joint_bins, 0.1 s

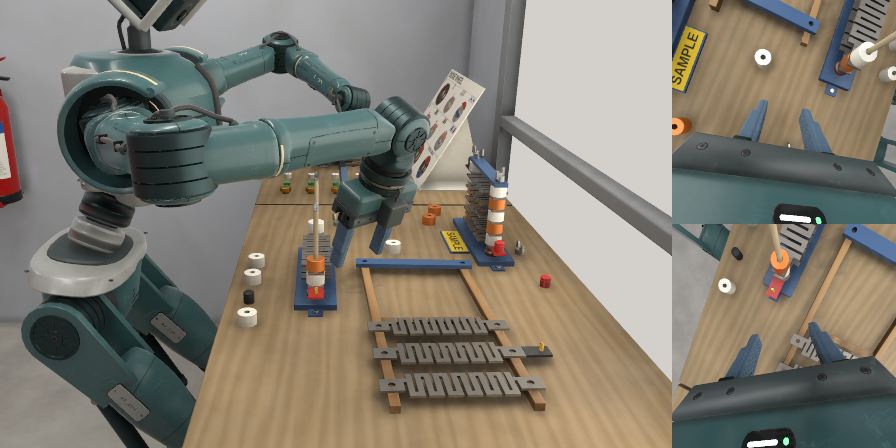R joints 106 67 -102 103 -63 91 -92, 395 -287 131, -22 28 -93, 78 63 1, 66. L joints 109 53 -117 116 -69 48 -31, 423 123 87, 7 -50 -86, -99 -13 0, 46. Torso joints 312. Base. Camera 338 -1173 490, 3 94 -34, 100 -2 1

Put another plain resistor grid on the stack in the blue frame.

130 123 122 122 125 127 112 154 122 129 130 112 135 132 112 106 130 128 128 128
